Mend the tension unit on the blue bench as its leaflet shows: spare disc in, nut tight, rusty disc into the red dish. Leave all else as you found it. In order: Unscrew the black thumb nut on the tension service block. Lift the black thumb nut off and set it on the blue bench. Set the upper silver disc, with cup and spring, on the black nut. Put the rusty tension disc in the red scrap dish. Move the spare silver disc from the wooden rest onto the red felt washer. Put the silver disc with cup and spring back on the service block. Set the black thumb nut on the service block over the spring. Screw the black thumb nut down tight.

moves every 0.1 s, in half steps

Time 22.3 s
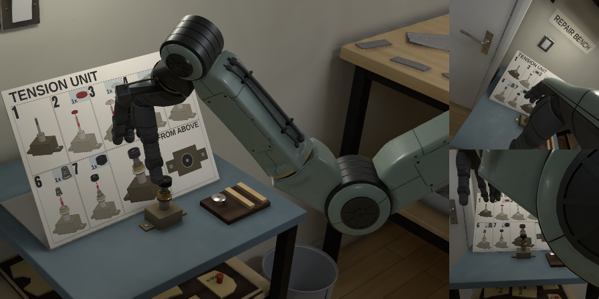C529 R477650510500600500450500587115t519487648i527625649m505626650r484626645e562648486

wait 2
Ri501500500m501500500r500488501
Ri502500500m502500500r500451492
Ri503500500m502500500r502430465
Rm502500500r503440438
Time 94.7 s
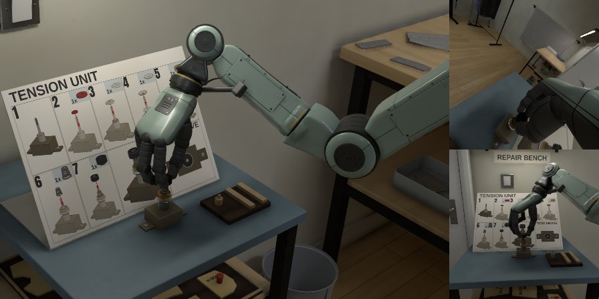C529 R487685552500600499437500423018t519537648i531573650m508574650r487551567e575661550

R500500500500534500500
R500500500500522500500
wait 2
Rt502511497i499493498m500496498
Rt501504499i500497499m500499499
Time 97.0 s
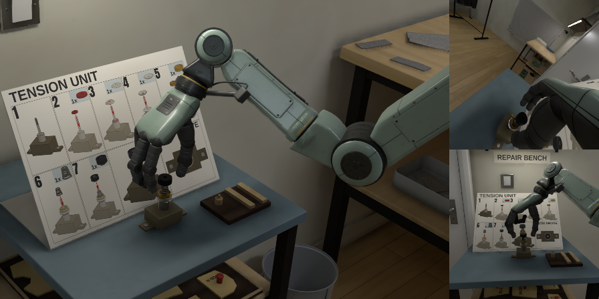C529 R486686551500600499427500432060t519517649i531595650m508596650r487548580e578664548

R483502485502500500500
R481504482
R484504485
R490500488
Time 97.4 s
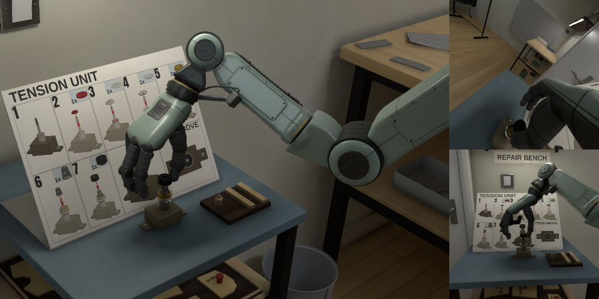C529 R483686548500600500427500432063t519514649i531595650m508596650r487548580e576663547

R499500484t500503500
R504502476t500506500
R501500472t501508500
R495500475t502511500
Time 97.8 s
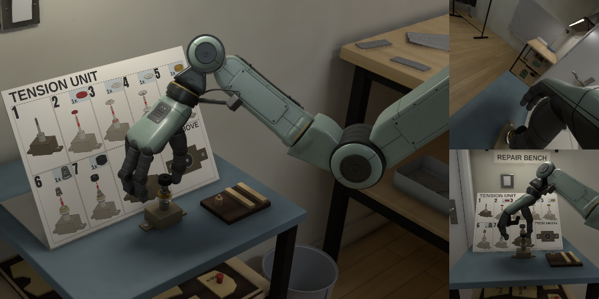C529 R483686544500600500427500432068t520509649i531595650m508596650r487548580e576664545

R483502481t500513500
R477502490t498512499
R473500503t495510499
R473500513t494505499
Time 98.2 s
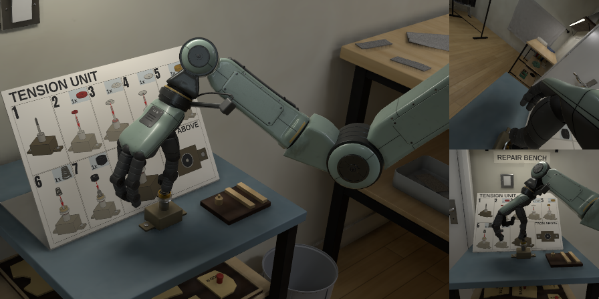C529 R479687541500600500427500432054t526523648i531595650m508596650r487548580e574662544

R479500525t491500500
R488500532t491495500
R498502532t493490501
R509504526t496487501
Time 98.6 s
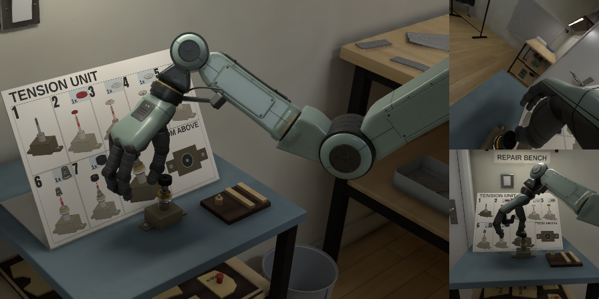C529 R476686546500600500427500432049t516527647i531595650m508596650r487548580e571659546

R519502518t500487501
R523500508t502489500
R525500497t504492500
R525502488t505495500
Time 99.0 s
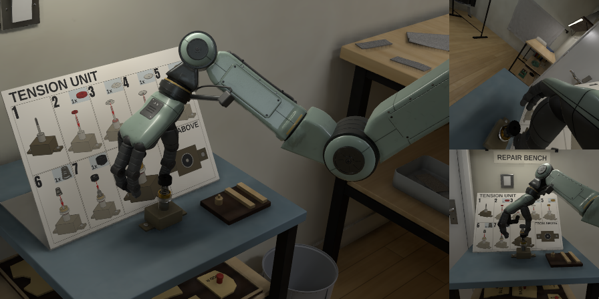C529 R480687549500600500427500432063t513513648i531595650m508596650r487548580e574662547

R520500479t507498501
R513500474t507502501
R503500474t507505501
R494500477t505508501
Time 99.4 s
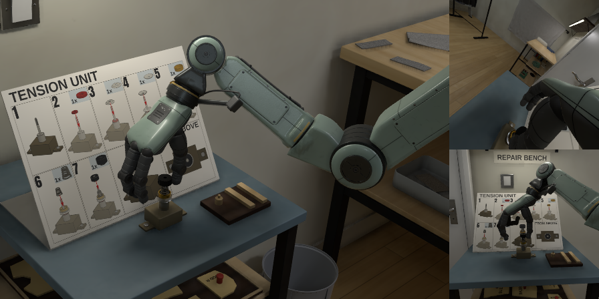C529 R483687544500600500427500432068t520508649i531595650m508596650r487548580e576664544

R485500483t502509500
R477500490t499510500
R475500502t497509499
R473498513t494508499
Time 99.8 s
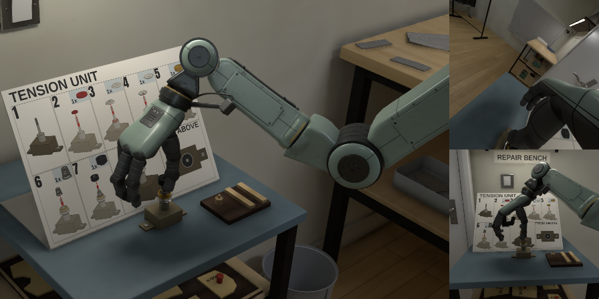C529 R480687541500600500427500432060t528516649i531595650m508596650r487548580e574662544

R477498524t491505499
R482500531t488502500
R492502533t486494501
R506504532t488488501
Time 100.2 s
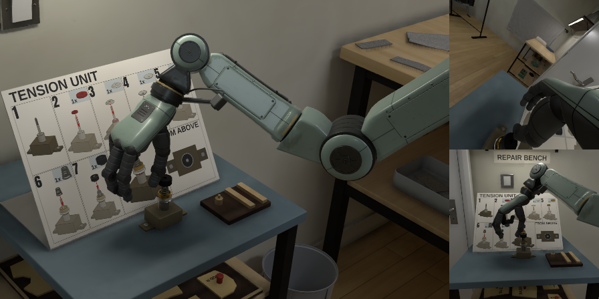C529 R476686546500600500427500432046t520530647i531595650m508596650r487548580e571659546

R518504524t493484501
R524502511t498485501
R525498497t501490500
R521500486t503494500
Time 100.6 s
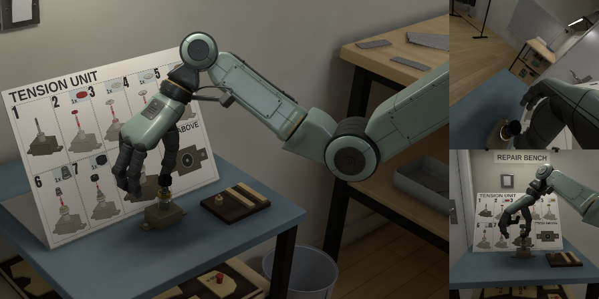C529 R480687549500600500427500432063t512513648i531595650m508596650r487548580e574662547

R516500481t505498500
R512500478t507501501
R505500474t508505501
R495500475t507508501
